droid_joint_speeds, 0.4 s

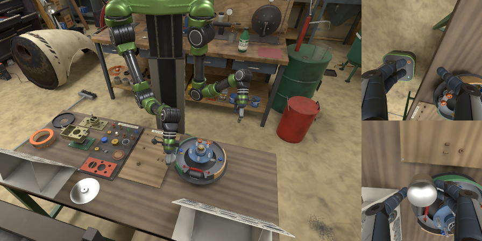R joints -33 32 83 -23 -82 -147, 622 79 150, 1 0 -100, -100 7 -1, 49, tips 0 -34 146, 12 32 146, -12 33 146. L joints 57 -5 139 35 -106 142, 306 454 168, 1 -1 -100, 100 0 1, 61, tips 0 40 145, 12 -39 147, -12 -39 147. Torso joints 625. Base. Camera 1253 173 998, -73 -5 -68, -5 100 -1

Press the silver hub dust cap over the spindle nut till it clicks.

[-0.40, 0.26, -0.09, -0.20, -0.31, 0.24, 0.72, 0.000, 0.000, 0.000, 0.000, 0.000, 0.000, 0.000, 0.000, 0.000, 0.00, 0.00, 0.00, 0.00, 0.00, 0.00, 0.51, 0.000, 0.000, 0.000, 0.000, 0.000, 0.000, 0.000, 0.000, 0.000, 0.000, 0.000, 0.000, 0.000]
